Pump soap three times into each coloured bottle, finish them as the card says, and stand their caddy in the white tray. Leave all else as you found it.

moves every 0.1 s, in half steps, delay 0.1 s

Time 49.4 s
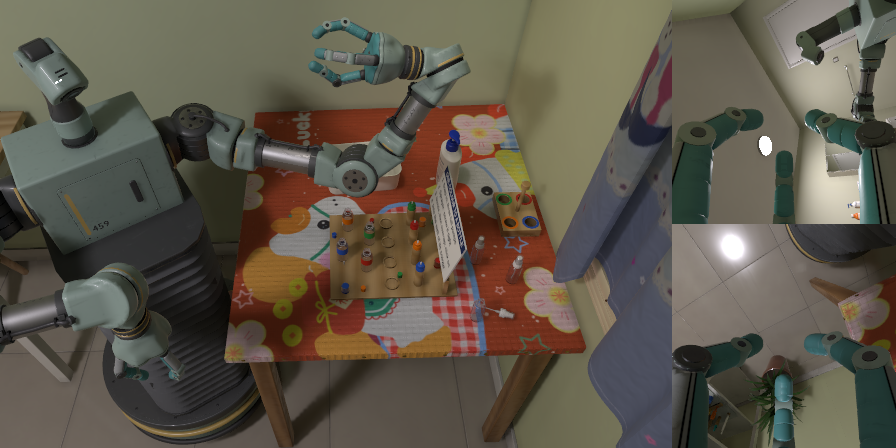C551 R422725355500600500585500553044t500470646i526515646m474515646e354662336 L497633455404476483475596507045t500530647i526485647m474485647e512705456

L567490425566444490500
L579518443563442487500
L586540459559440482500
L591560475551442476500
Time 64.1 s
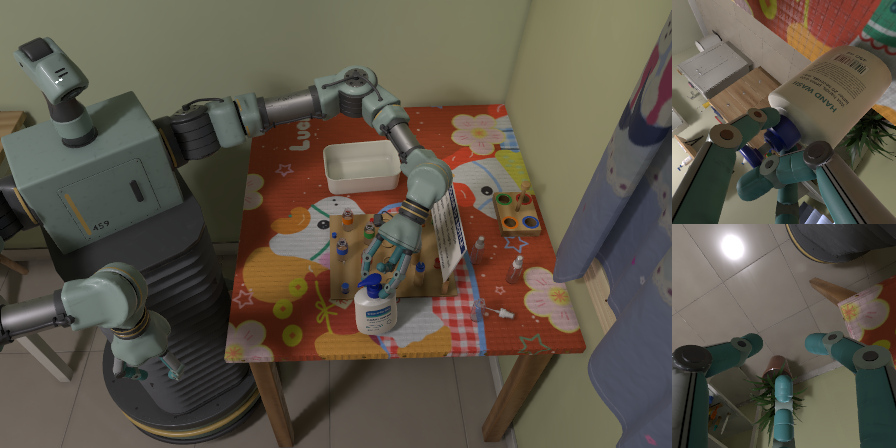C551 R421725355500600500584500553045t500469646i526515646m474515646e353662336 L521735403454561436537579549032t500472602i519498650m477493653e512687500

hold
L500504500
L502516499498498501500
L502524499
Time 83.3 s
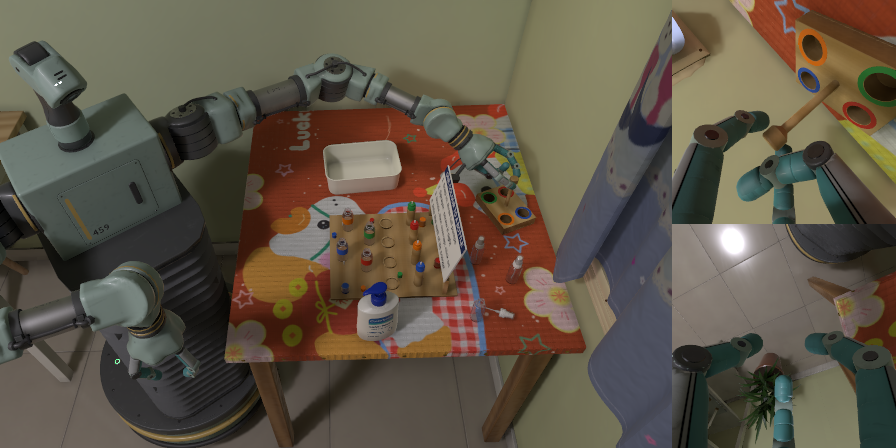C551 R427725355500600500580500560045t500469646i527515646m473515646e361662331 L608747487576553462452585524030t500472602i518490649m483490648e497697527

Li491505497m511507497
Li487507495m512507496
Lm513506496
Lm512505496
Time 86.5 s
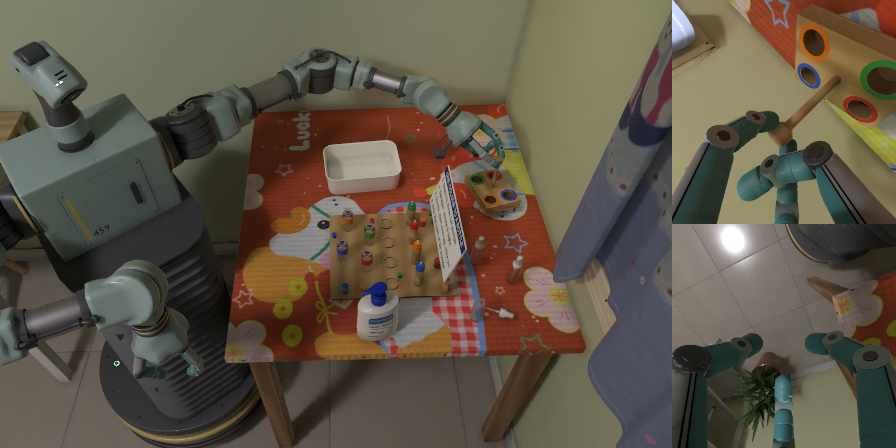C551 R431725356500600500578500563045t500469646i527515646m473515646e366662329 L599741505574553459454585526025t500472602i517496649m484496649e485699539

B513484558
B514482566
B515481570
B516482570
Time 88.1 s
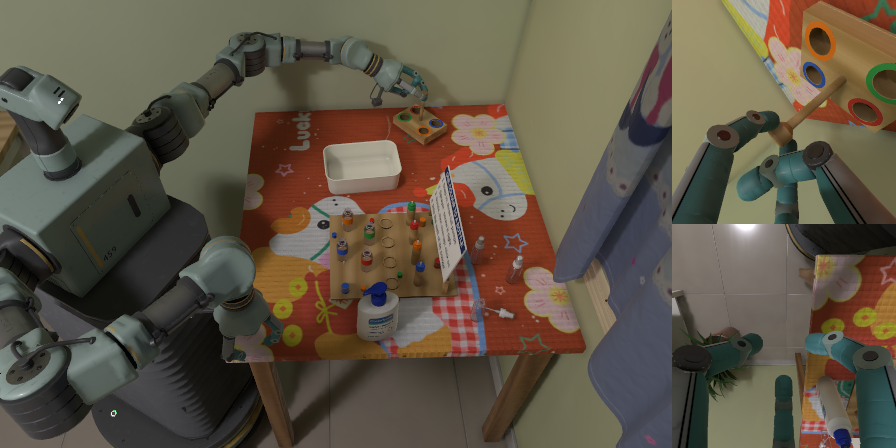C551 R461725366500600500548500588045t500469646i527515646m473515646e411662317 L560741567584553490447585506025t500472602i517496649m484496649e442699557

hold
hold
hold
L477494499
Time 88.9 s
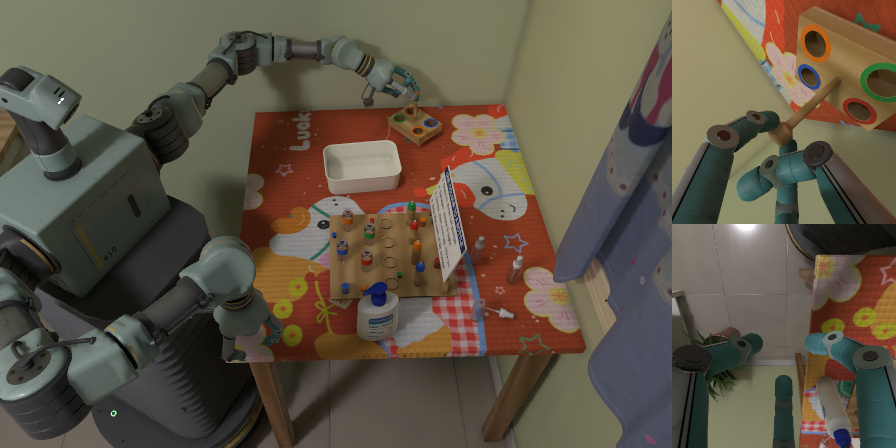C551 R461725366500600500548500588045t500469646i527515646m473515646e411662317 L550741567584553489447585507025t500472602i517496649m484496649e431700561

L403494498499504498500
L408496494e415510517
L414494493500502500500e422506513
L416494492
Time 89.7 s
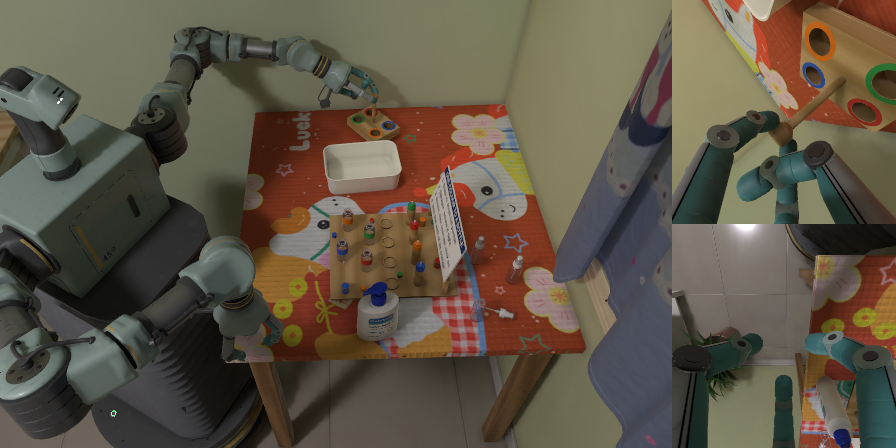C551 R461725366500600500548500588045t500469646i527515646m473515646e411662317 L523741566584553488448585508025t500472602i517496649m484496649e405699565

L439502491
L458510494
L476516497
L489520499
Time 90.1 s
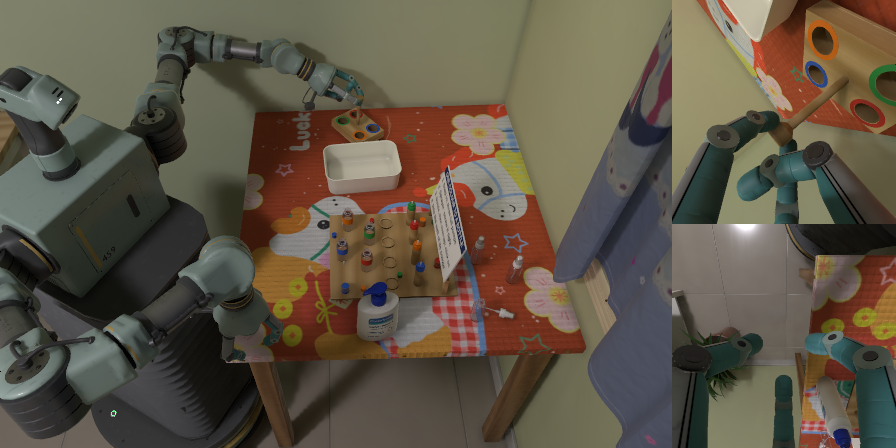C551 R461725366500600500548500588045t500469646i527515646m473515646e411662317 L513743564584553488448585508025t500472602i517496649m484496649e394699565

L496520499
L498512499
hold
hold
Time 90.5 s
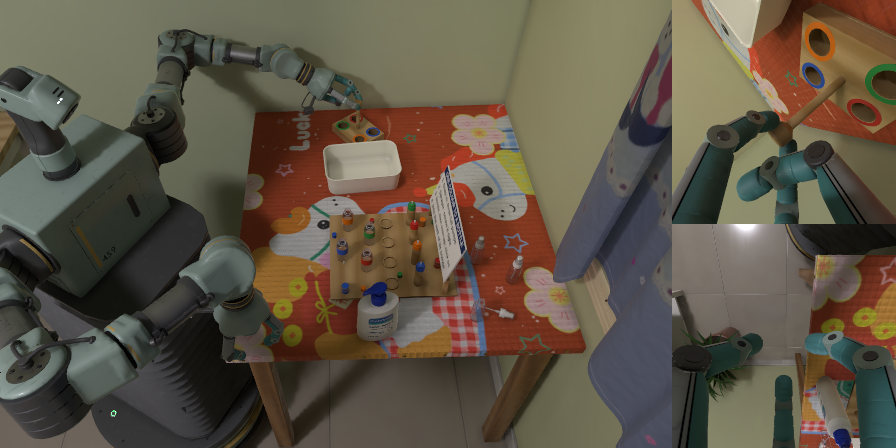C551 R461725366500600500548500588045t500469646i527515646m473515646e411662317 L513746564584553487448585508025t500472602i517496649m484496649e394700565

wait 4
L498498501
hold
hold
hold
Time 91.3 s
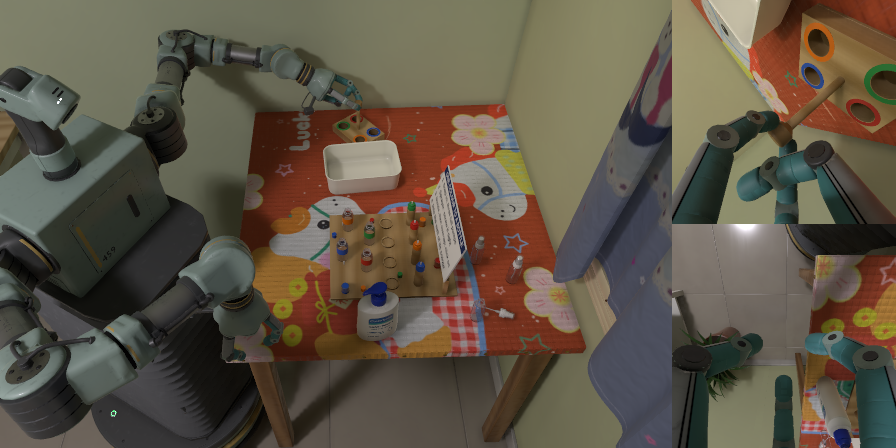C551 R461725366500600500548500588045t500469646i527515646m473515646e411662317 L513746564584553487448585508025t500472602i517496649m484496649e394701565

hold
Li508495500m492495500
Li507496499m493496499
Li507496499m493496499
Li507495499m493495499
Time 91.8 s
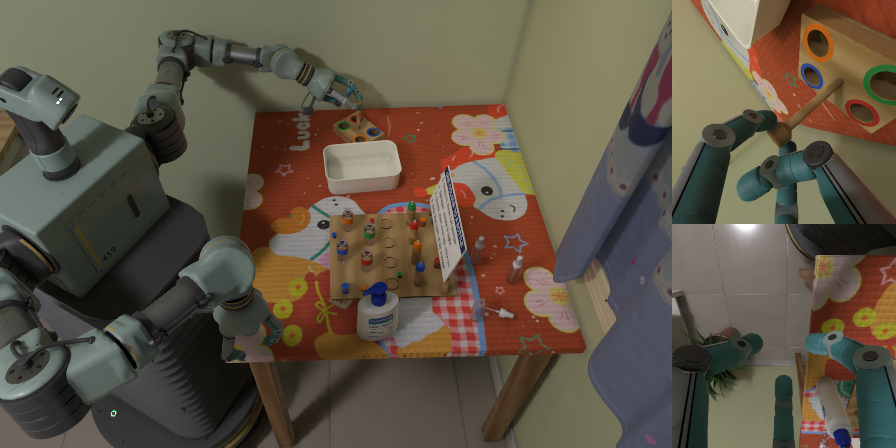C551 R461725366500600500548500588045t500469646i527515646m473515646e411662317 L513746564584553487448585508032t500472602i521493648m479493649e394701565

Li507493499m493493499
Li507492499m493493499
Li506493499m494493499
hold
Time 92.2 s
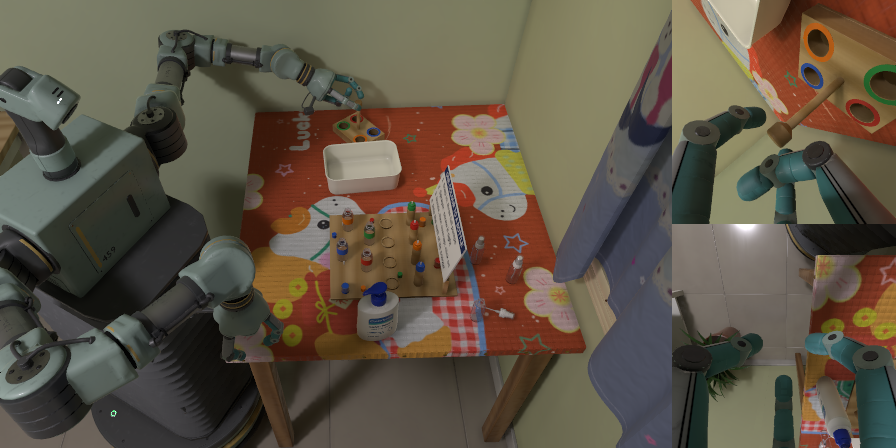C551 R461725366500600500548500588045t500469646i527515646m473515646e411662317 L513746564584553487448585508043t500472602i528487647m473487648e394701565

hold
hold
Li500499500
hold
hold
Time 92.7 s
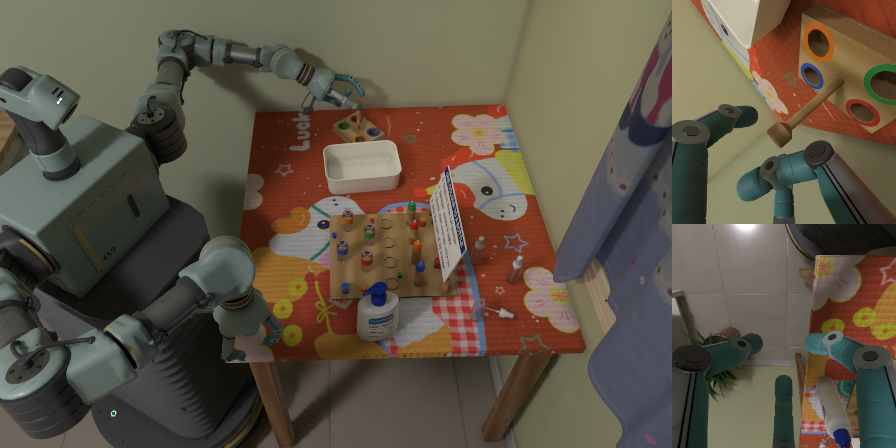C551 R461725366500600500548500588045t500469646i527515646m473515646e411662317 L513746564584553487448585508050t500472602i531483647m469482647e394701565

hold
L498474501e500498500
L498452501
L498438499
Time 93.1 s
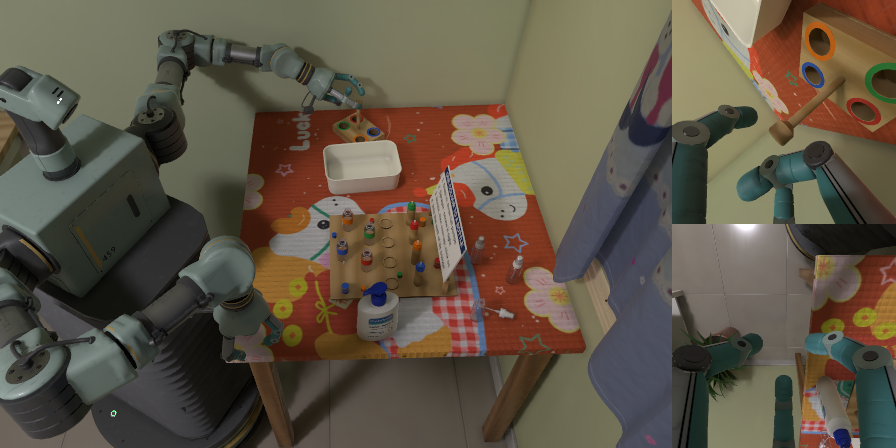C551 R461725366500600500548500588045t500469646i527515646m473515646e411662317 L513744565584553487448585508050t500472602i531482647m469482647e394701565

L498440499
L498456499
hold
L498490499
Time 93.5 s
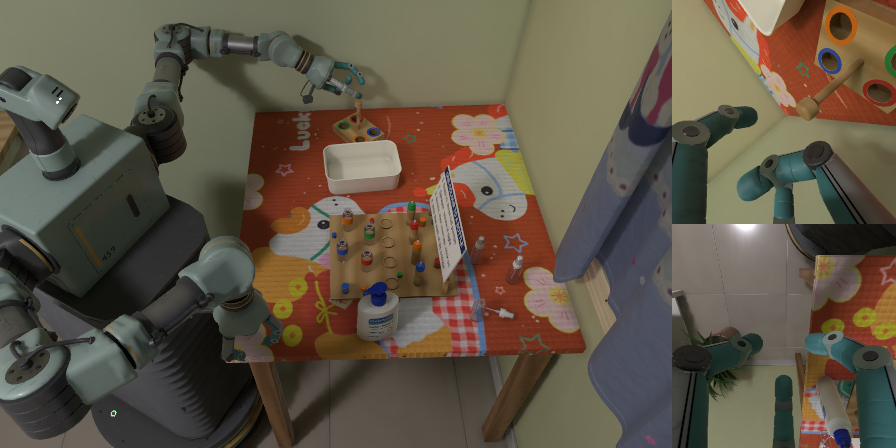C551 R461725366500600500548500588045t500469646i527515646m473515646e411662317 L513736565584553488448585508050t500472602i531482647m469482647e394696565

hold
hold
Lt500510521i493504502m485491501
Lt500515526m483490501
Lt500517526i493504502m483490501
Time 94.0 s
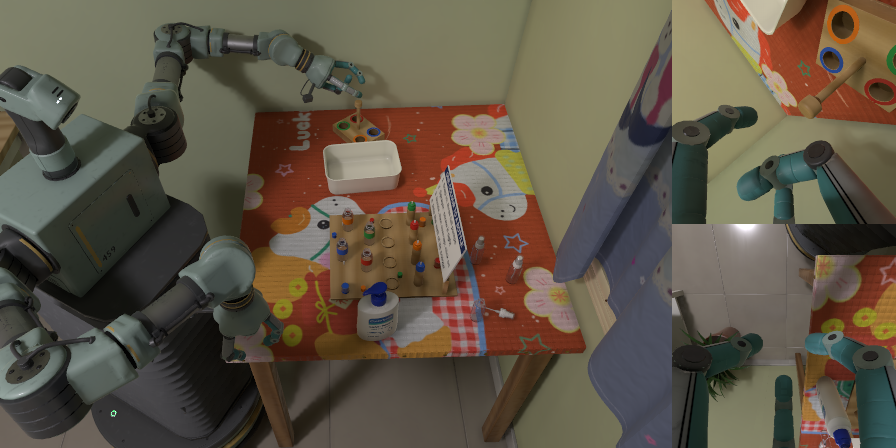C551 R461725366500600500548500588045t500469646i527515646m473515646e411662317 L513736565584553487448585508051t500473606i530482647m467481647e394696565

Lt500522522i490506500m483490499
Lt500519515i489506499m483490498
Lt500516509i489507498m483490496
Lt500510502i492505498m483490495
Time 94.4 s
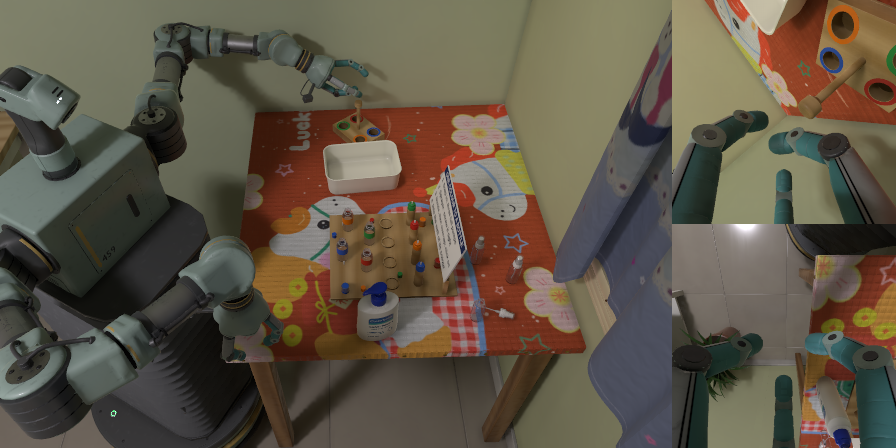C551 R461725366500600500548500588045t500469646i527515646m473515646e411662317 L513736565584553487448585508043t500497638i520489649m445468648e394696565

Lt500507501m483490494
Lt500503499m483490492
Lt500501499m484491492
Lt500506505m487493492
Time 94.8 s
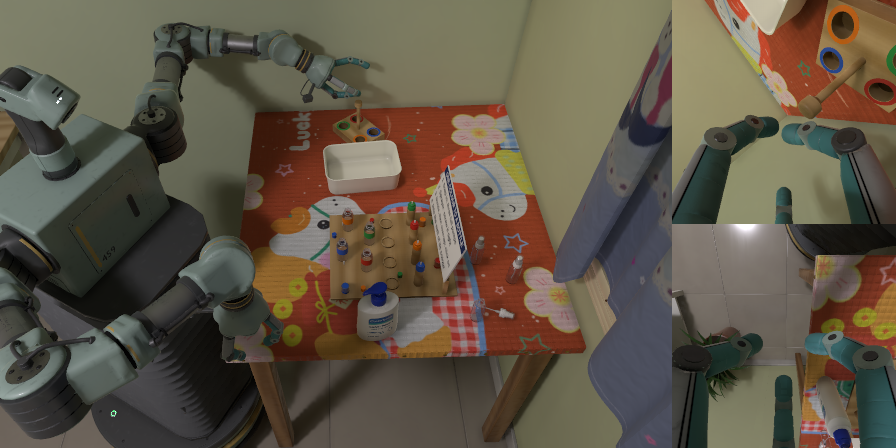C551 R461725366500600500548500588045t500469646i527515646m473515646e411662317 L513736565584553487448585508055t500507641i512493647m425457642e394696565

Lm491495494
Lm493496495
Lt500502502m495497497
L503494495506504500500m495497497
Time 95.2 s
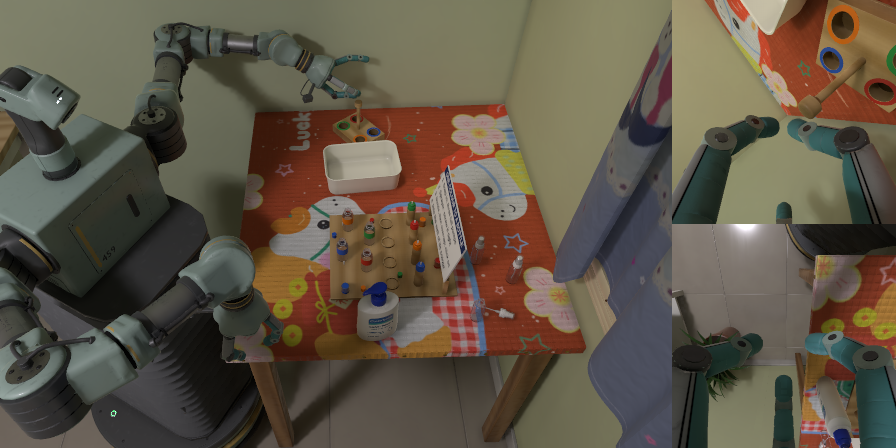C551 R461725366500600500548500588045t500469646i527515646m473515646e411662317 L513736565584553487448585508068t500513646i512493647m413450634e394696565

L514492485515512502500m495497497
L531486472528526504500m495497497
L549482456544538506500m495497496
L561480446554550507500m496498496
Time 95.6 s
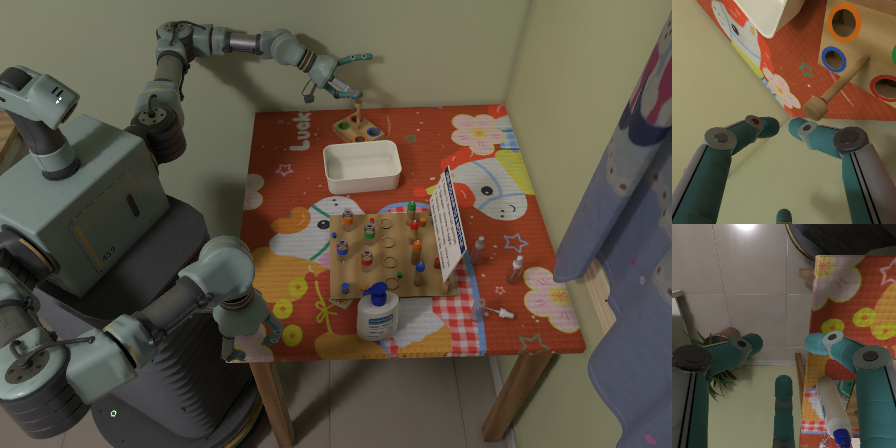C551 R461725366500600500548500588045t500469646i527515646m473515646e411662317 L516735562582555486448583521075t500514647i512493647m405446630e400693566

L564480443563556508500e593468497
L562482443565560507500e594476492
L560486444564562506500
L559490440562564504500
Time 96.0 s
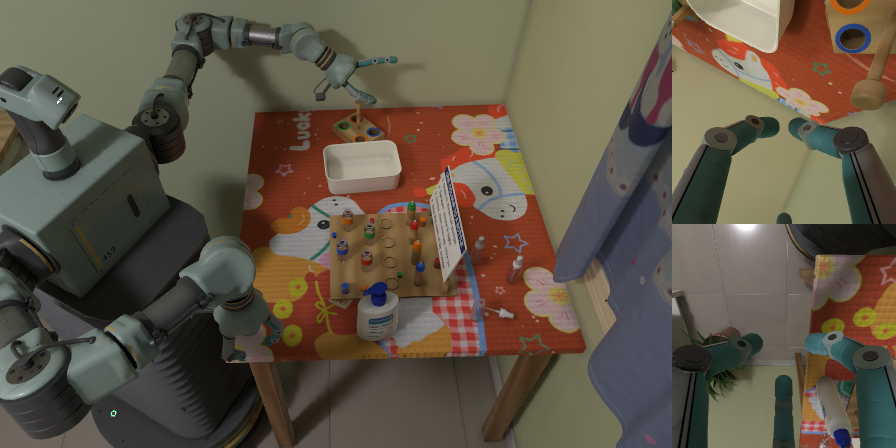C551 R461725366500600500548500588045t500469646i527515646m473515646e411662317 L526732553575564482456568559076t500514647i512493647m404445628e411689565

L560492436560564505500
L561496431560566505500
L562498429559566503500
L559500426559568503500
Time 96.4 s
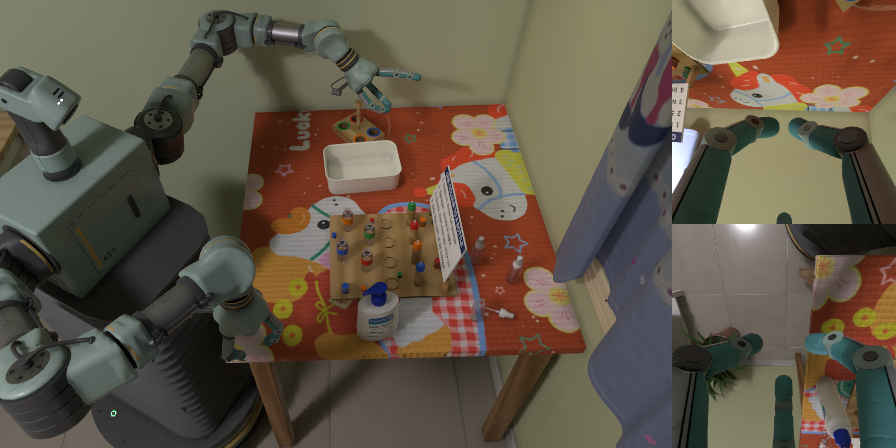C551 R461725366500600500548500588045t500469646i527515646m473515646e411662317 L536732543565573480483539590076t500514647i512493647m404445629e428687562

L558502422557568503500
L555502419556570504500
L554504417554570505500
L551506413553572503500
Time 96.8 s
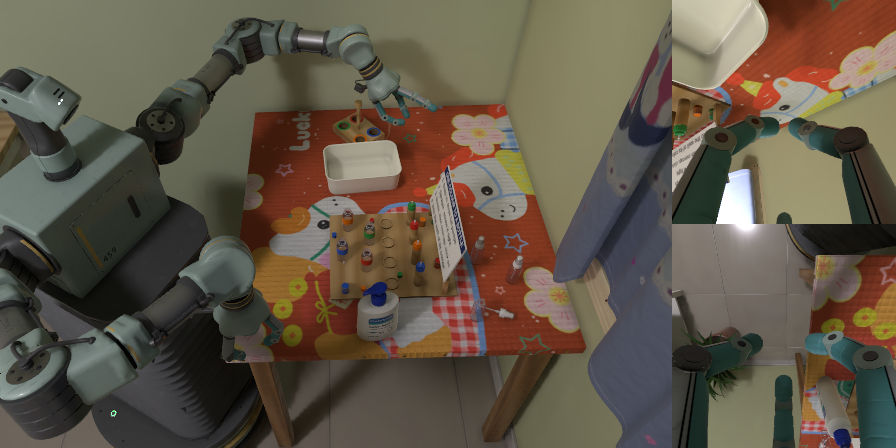C551 R461725366500600500548500588045t500469646i527515646m473515646e411662317 L547733530555582482522507597076t500514647i512493647m404445629e445690556

L549510408551572503500e604538429
L546512403552574505500e601528421
L543516399550574506500
L540520396548576506500
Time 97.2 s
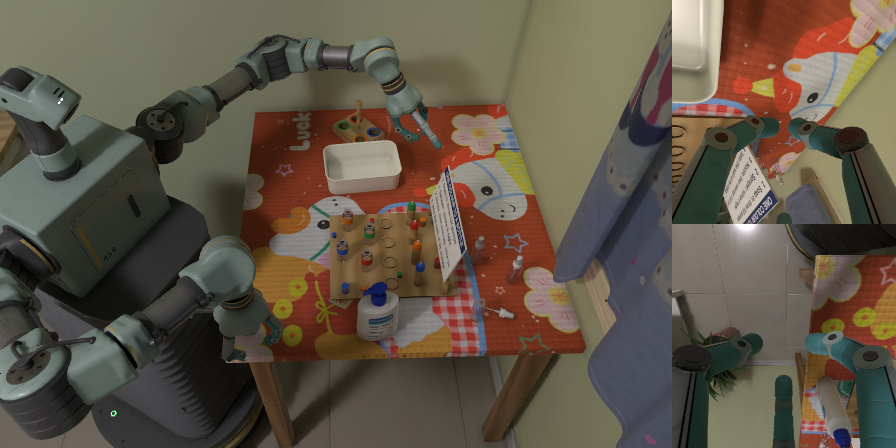C551 R461725366500600500548500588045t500469646i527515646m473515646e411662317 L556736513544589487564478573076t500514647i512493647m404445629e466697541

L536524393546576507500
L528538406540564507500
L517558432526546505500
L508570464516526504500
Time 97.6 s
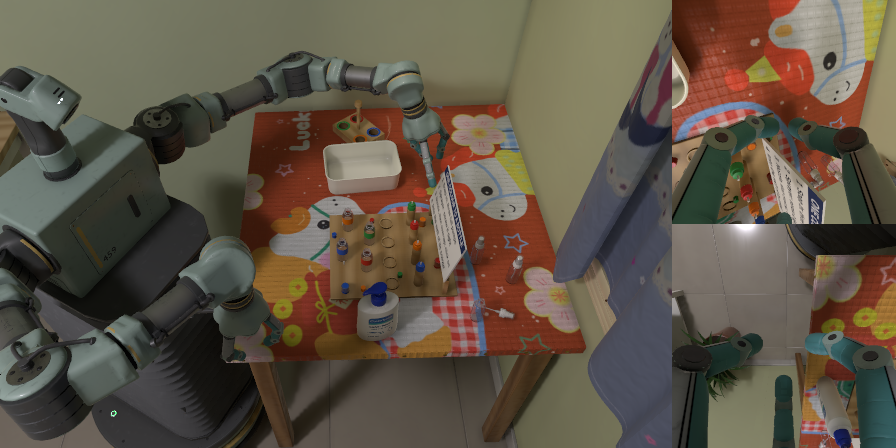C551 R461725366500600500548500588045t500469646i527515646m473515646e411662317 L563742496536593494588468534076t500514647i512493647m404445629e478699528

L500570485
L498552494
L498528499
hold
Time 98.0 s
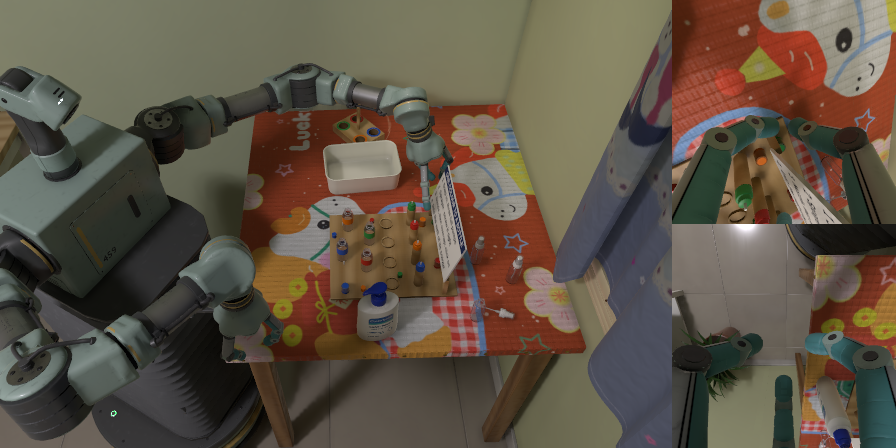C551 R461725366500600500548500588045t500469646i527515646m473515646e411662317 L563753494534594495591468525076t500514647i512493647m404445629e479703526

hold
hold
hold
L499512504499498498500
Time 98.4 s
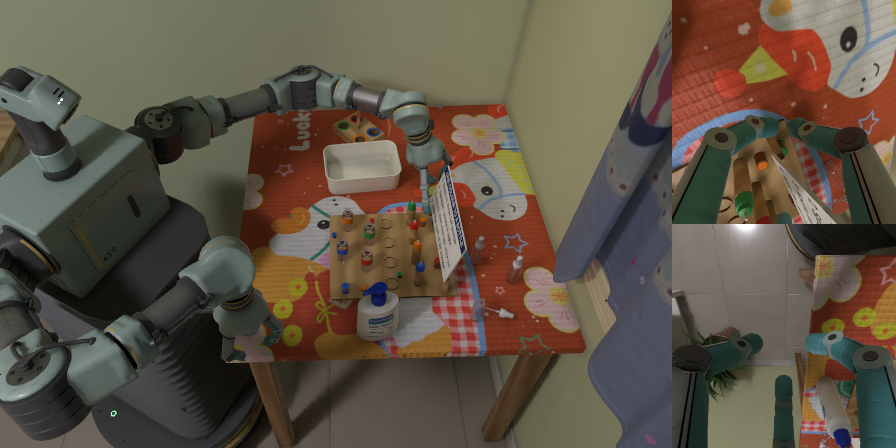C551 R461725366500600500548500588045t500469646i527515646m473515646e411662317 L563754493535594495591468525076t500514647i512493647m404445629e479703526

L502530506
L502550506
L501558502
L498558499
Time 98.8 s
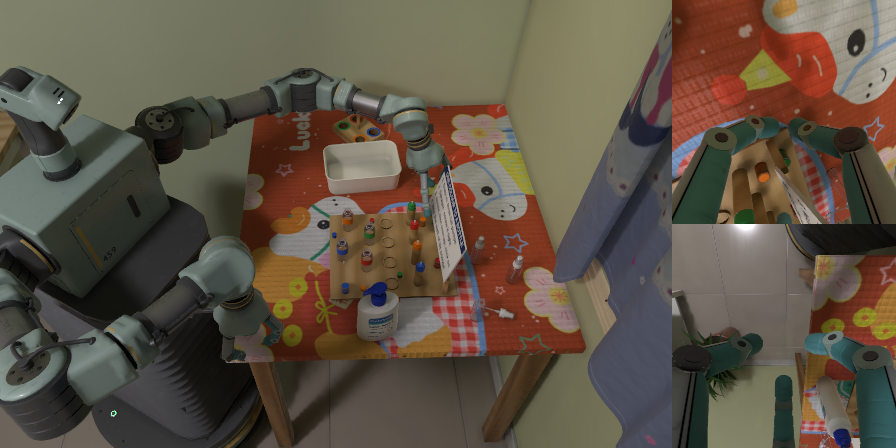C551 R461725366500600500548500588045t500469646i527515646m473515646e411662317 L564760494535594495591467526076t500514647i512493647m404445629e479705526

L498550499
L496538499
L496528501
L496518507
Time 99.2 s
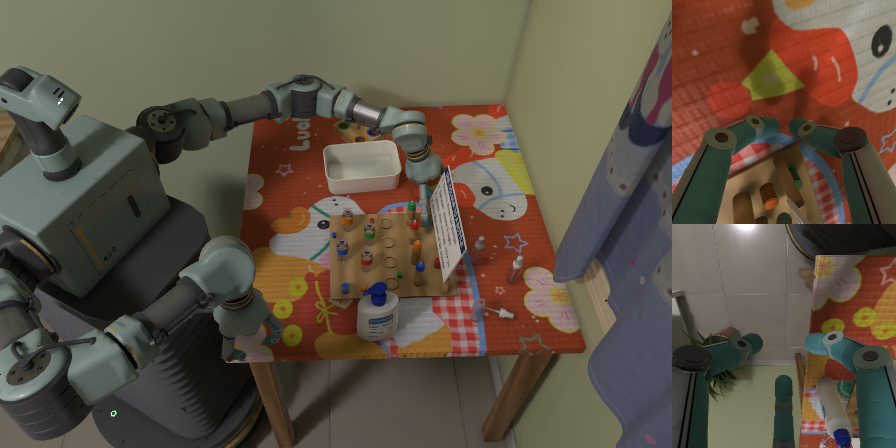C551 R461725366500600500548500588045t500469646i527515646m473515646e411662317 L564769494535594495591467526076t500514647i512493647m404445629e478709525

L494510514
L493502519
L492498521
L492496521m498498498
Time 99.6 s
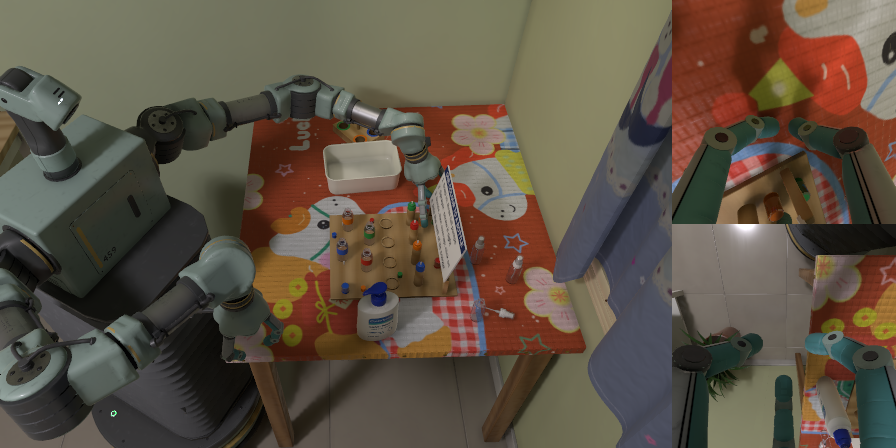C551 R461725366500600500548500588045t500469646i527515646m473515646e411662317 L564771497535593495591467526076t500514647i512493647m404445629e478710526

L490496522
L490496522
L492498521
L494498514
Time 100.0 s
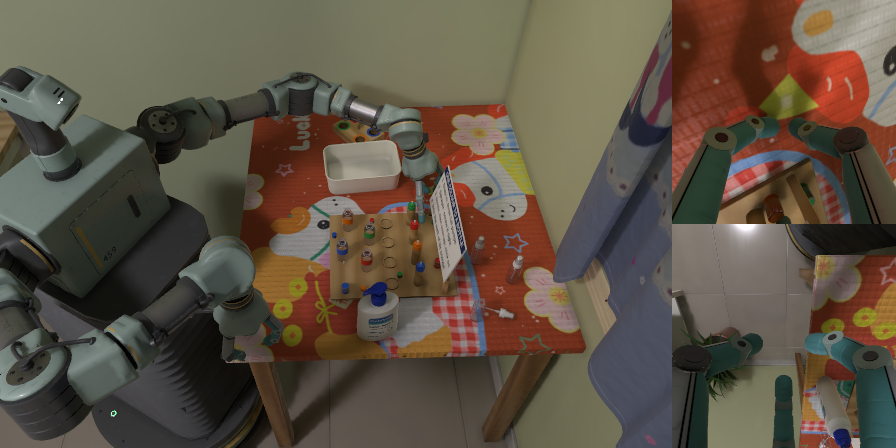C551 R461725366500600500548500588045t500469646i527515646m473515646e411662317 L562771501535593495591467526077t500514647i512493647m402443626e476709529

hold
hold
hold
L494496506
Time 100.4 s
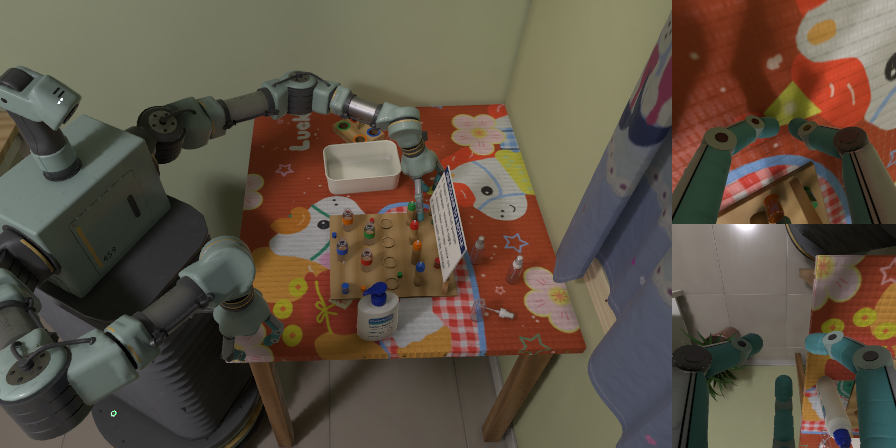C551 R461725366500600500548500588045t500469646i527515646m473515646e411662317 L562771502535593495591467526077t500514647i512493647m402443626e475709529

L493496511
L493496511
hold
hold
